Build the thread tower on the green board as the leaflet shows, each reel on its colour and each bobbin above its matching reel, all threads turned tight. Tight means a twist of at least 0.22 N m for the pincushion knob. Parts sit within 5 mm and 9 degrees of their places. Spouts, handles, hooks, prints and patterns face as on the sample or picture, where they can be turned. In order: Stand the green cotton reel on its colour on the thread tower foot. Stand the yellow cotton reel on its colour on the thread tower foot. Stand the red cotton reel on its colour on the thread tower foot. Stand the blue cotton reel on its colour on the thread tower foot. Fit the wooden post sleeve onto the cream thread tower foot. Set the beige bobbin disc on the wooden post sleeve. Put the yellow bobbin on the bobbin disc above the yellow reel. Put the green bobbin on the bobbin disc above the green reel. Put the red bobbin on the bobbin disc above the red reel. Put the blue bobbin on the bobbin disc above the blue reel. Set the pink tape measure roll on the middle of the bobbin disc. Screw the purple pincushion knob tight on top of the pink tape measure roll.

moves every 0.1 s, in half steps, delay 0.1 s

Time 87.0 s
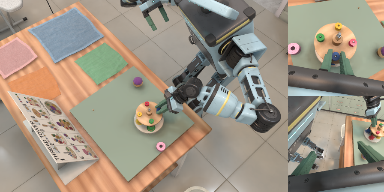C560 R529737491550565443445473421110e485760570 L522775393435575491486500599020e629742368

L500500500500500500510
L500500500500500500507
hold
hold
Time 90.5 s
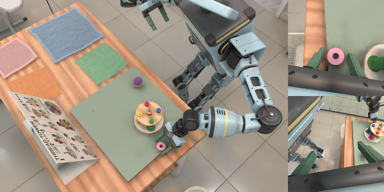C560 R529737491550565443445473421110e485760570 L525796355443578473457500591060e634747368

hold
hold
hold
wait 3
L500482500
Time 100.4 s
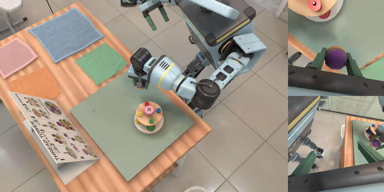C560 R529738491551565443445473421110e485760570 L504774425499600501402499522049e571728386

L519452430499462498500
L518452426499462498500
L518454426500462500500
L520458424500462500500
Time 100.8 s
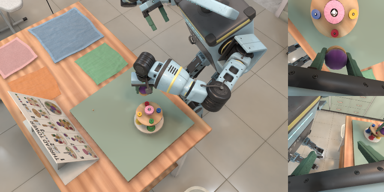C560 R529737491550565443445473421110e485760570 L508764409499600501400499493049e579724382

L520464424500464500500
L519476430499468498500
L517490441499472498500
L510506459498478501500
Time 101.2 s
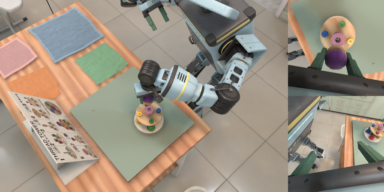C560 R529737491550565443445473421110e485760570 L512759394500600501405500469049e586723379

L505516477498486501500
L503518490500492500500
L500512497500494500500
hold
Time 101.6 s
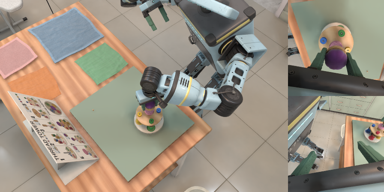C560 R529738491550565443445473421110e485760570 L513762391499600501408499461049e587725377

hold
hold
L500500500500466500500e500490503
L500500500500432500500
L500498500500422500500
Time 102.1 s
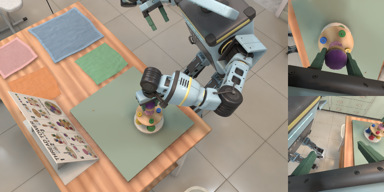C560 R529738491550565443445473421110e485760570 L513762391499600500416500446049e588724378

L501500502500426500500
L500504500500454500500
L500508500500482500500
L500510500
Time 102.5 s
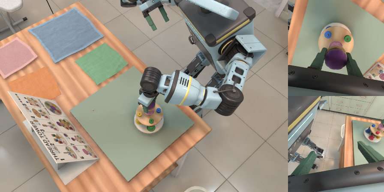C560 R529737491550565443445473421110e485760570 L513762391499600500446500416049e588723378

L500512500
L500510500
L500508500
hold
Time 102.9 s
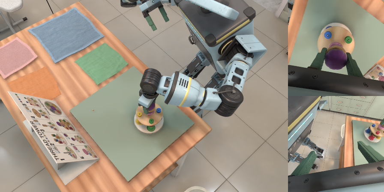C560 R529737491550565443445473421110e485760570 L513765391500600501447501415049e588724377

hold
L500502500498546501500
L499502498498592501500
L499502498498610501500e502502499
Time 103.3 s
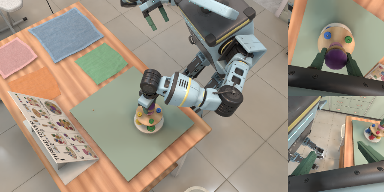C560 R529738491550565443445473421110e485760570 L513765391500600501437501423049e588725377

L499502498498612501500
L499502498500612503500
L500502500501612502500
L500502500501610502500
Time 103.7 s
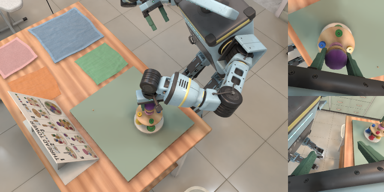C560 R529738491550565443445473421110e485760570 L513765391500600500400500505049e587727377

L500502500501610502500
L500502500501610502500
L500502500501608502500e499504498
L500502500500610500500
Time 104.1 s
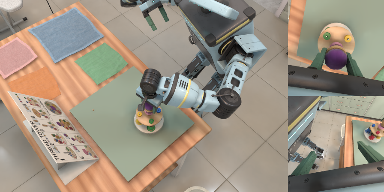C560 R529737491550565443445473421110e485760570 L513765391499600500436500577049e587728377

L500502500500610500500
L500502500502610499500
L500502500502610499500
L500502500500612500500e500502500
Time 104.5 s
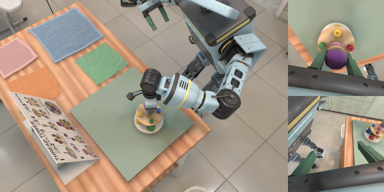C560 R529738491550565443445473421110e485760570 L513765391499600500513500599049e587730377

L500502500500610500500
L500502500502608499500
L500502500500610497500
L500502500499612498500
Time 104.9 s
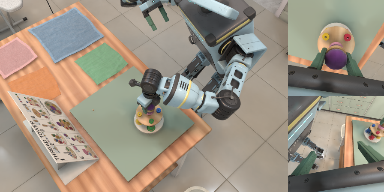C560 R529737491550565443445473421110e485760570 L513765391499600500581501558049e586731376

L500502500499606498500
L500502500499580498500e497498500
L500502500499552498500
L500502500499540498500
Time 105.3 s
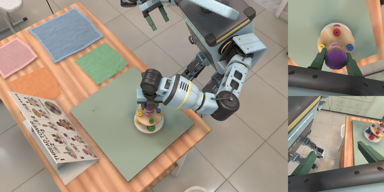C560 R529738491550565443445473421110e485760570 L513765391499600501600501498049e586732376

L500502500499536498500
L500502500499536498500e500494500
Re500500503 L500502500499542498500e504484502
L500502500499566498500
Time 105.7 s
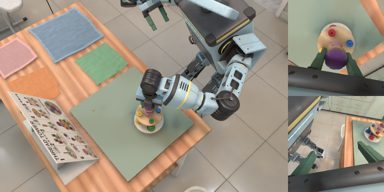C560 R529737491550565443445473421110e485760570 L513765391499600501594502466049e587730376

L502502499499594498500
L502502499499608498500
L500502500497610500500e500504500
L500502500497610500500
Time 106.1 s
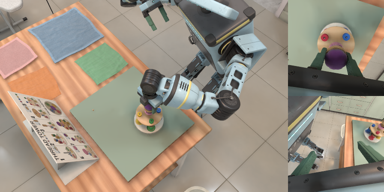C560 R529737491550565443445473421110e485760570 L513765391499600501551502414049e587731376

L500502500497604500500
L500502500497566500500
hold
hold
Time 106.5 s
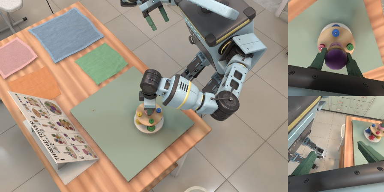C560 R529738491550565443445473421110e485760570 L513765391499600501493501400049e586732376

L500502500498500501500
hold
L500502500498492501510
L500502500498452501509e502494499
L502502499497410500500
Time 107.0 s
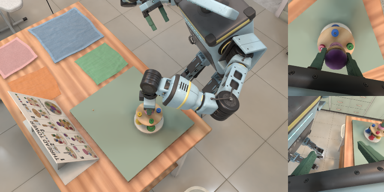C560 R529738491550565443445473421110e485760570 L513765391499600501500501400059e586732376

L500500500500394500500
L499500498500390500500e502492499
L499500498500388500500
L500498500500388500500
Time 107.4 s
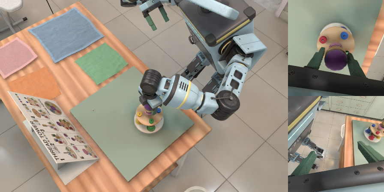C560 R529737491550565443445473421110e485760571 L513765390500600501571501429058e587730376

L501502502500388500500
Re498500501 L500500500500388500500e506490501
L500500500500388500500
L500498500500388500500
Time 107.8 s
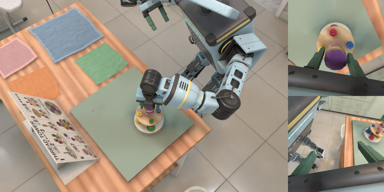C560 R529738491550565443445473421110e485760571 L513765391500600501600500506058e587729377

L498498501498390501500
L500500500500388500500e501490502
L500500500500388500500
L500500500500390500500
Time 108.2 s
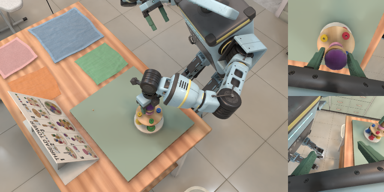C560 R529738491550565443445473421110e485760571 L513765391500600501562500578058e587727377

L500500500500390500500
L500500500500390500500e506490501
L499500498500388500500
L500500500500388500500
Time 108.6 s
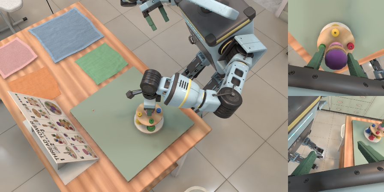C560 R529738491550565443445473421110e485760571 L513765391499600501485499599058e588726377

L500502500500388500500
L500500500500388500500
L500500500500390500500e502486503
L500500500499390498500
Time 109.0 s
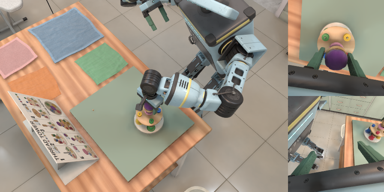C560 R529737491550565443445473421110e485760571 L513765391499600501416499555058e588724377

L500498500499388498500
L500498500500388500500
L500502500500388500500
L500502500500390500500e502486503
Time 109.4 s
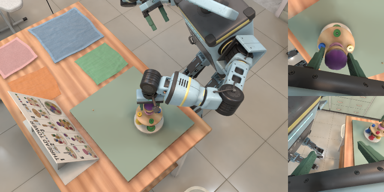C560 R529737491550565443445473421110e485760570 L513765391499600501403500475058e589723378

L498500501500388500500
L500498500500398500500
L500502500500436500500
hold
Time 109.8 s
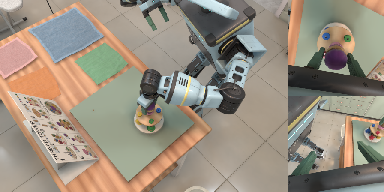C560 R529738491550565443445473421110e485760571 L513765391499600501448500415058e589720378

L500500500500496500500
L500498500500500500486
hold
L500500500
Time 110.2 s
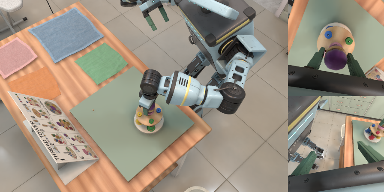C560 R529737491550565443445473421110e485760571 L513765391499600501452500412050e589720378

hold
L500500500
L500500500500500500494
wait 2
L500500500500546500500
L500500500500592500500
L500500500500610500500
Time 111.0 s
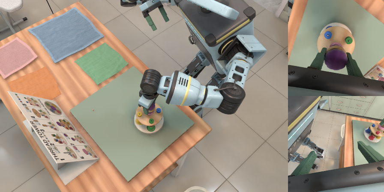C560 R529737491550565443445473421110e485760571 L513765391499600501433500426049e589722378

L500500500500612500500e497504500
L500500500500612500500
L500500500500610500500
L500500500500612500500
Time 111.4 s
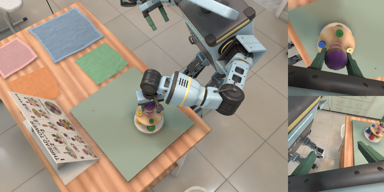C560 R529738491550565443445473421110e485760571 L513765391499600501400499500049e588723378

L500500500500610500500
L500500500500610500500e497504500
L500500500500612500500
L500500500500612500500
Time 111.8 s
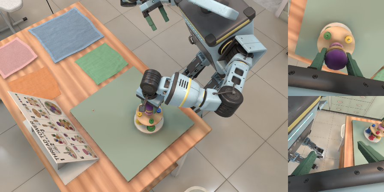C560 R529738491550565443445473421110e485760571 L513765391499600501432499574049e588725377

L500500500500612500500
L500500500500610500500
L500500500500610500500e500500500
L500500500500610500500
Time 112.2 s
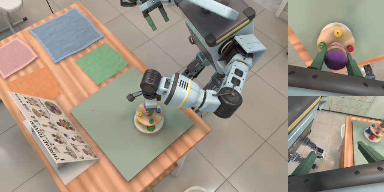C560 R529737491550565443445473421110e485760571 L513765391499600501509499600049e588727377

L500500500500612500500
L500500500500612500500
L500500500500610500500
L500500500500610500500
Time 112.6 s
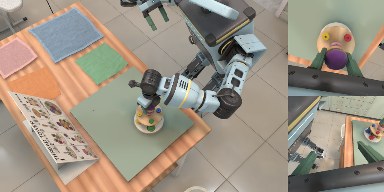C560 R529738491550565443445473421110e485760571 L513765391499600501580500560049e587729377

L500500500500612500500e500502500
L500500500500612500500
L500500500500612500500
L500500500500612500500
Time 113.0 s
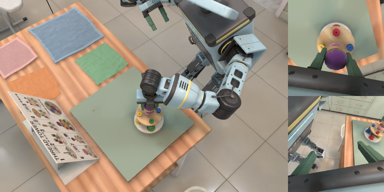C560 R529738491550565443445473421110e485760571 L513765391499600501600501492049e587730376

L500500500500610500500
L500500500500610500500e500502500
L500500500500612500500
L498500501500612500500
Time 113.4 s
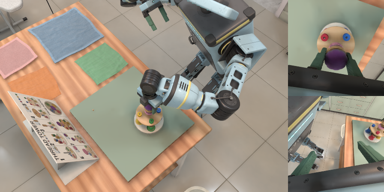C560 R529737491550565443445473421110e485760571 L513765391499600501552501415049e586731376

L498500501500604500500
L500500500500566500500
hold
L500500500500504500500
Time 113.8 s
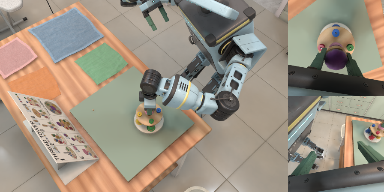C560 R529738491550565443445473421110e485760571 L513766391499600501495501400049e586732376

hold
hold
L498500501500454500510e502492499
L498500501500406500509
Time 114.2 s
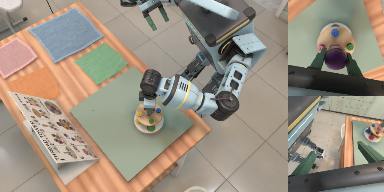C560 R529737491550565443445473421110e485760571 L513766391499600501499501400049e586732376

L500500500500390500500
L500500500500388500500
L500500500500388500500e501492502
L500500500500388500500
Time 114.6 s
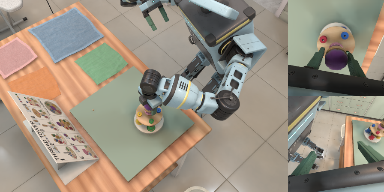C560 R529738491550565443445473421110e485760571 L513766391499600501572501430058e586731376

L500500500500388500500
L500502500500388500500
Re498500501 L500500500500388500500e506490501
L500500500500390500500
